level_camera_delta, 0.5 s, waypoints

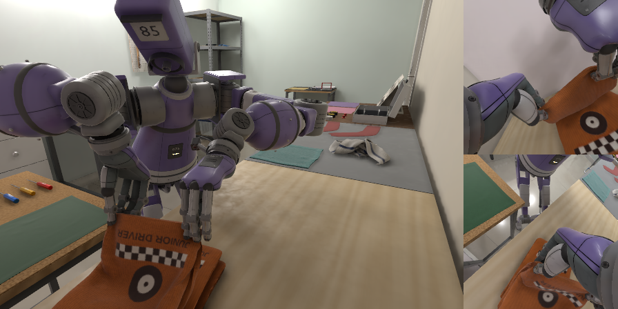R -220 271 422, -14 90 -40, 30 43 85, 3, tips 15 34 125, 20 52 126, 7 53 125, -13 46 121. L -72 270 369, -13 90 -41, 30 43 85, 3, tips 15 -33 124, 22 -50 126, 4 -50 127, -13 -47 122. Base. Camera 418, -1 34 94, 100 2 0

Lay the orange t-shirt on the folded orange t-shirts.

R515545541505500498497t505541480i499477488m499488494r501497498 L515547541505500499497t505461481i496525488m502515491 B500500500
